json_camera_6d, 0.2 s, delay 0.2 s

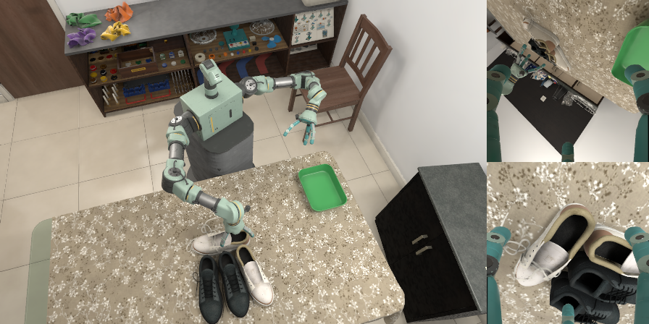R -40 320 1432, 2 52 85, 29 81 -50, 142, tips 0 -82 147, 71 41 147, -71 41 147. L 289 -113 1562, -34 94 1, 45 15 88, 142, tips 0 82 147, 71 -41 147, -71 -41 147. Base. Camera 1564, -1 -52 -85
{"right": {"position": [-0.040, 0.320, 1.432], "rotation": [0.955, -0.259, 0.141, 0.295, 0.813, -0.502], "gripper": 0.142, "thumb": [0.000, -0.082, 0.147], "index": [0.071, 0.041, 0.147], "middle": [-0.071, 0.041, 0.147]}, "left": {"position": [0.289, -0.113, 1.562], "rotation": [-0.826, -0.304, 0.475, 0.450, 0.153, 0.880], "gripper": 0.142, "thumb": [0.000, 0.082, 0.147], "index": [0.071, -0.041, 0.147], "middle": [-0.071, -0.041, 0.147]}, "base": [0.000, 0.000, 0.000]}

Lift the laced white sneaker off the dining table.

{"right": {"position": [-0.056, 0.343, 1.459], "rotation": [0.953, -0.266, 0.146, 0.303, 0.811, -0.500], "gripper": 0.142, "thumb": [0.000, -0.082, 0.147], "index": [0.071, 0.041, 0.147], "middle": [-0.072, 0.042, 0.146]}, "left": {"position": [0.289, -0.113, 1.562], "rotation": [-0.826, -0.304, 0.476, 0.451, 0.152, 0.880], "gripper": 0.142, "thumb": [0.000, 0.082, 0.147], "index": [0.071, -0.041, 0.147], "middle": [-0.071, -0.041, 0.147]}, "base": [0.000, 0.000, 0.000]}
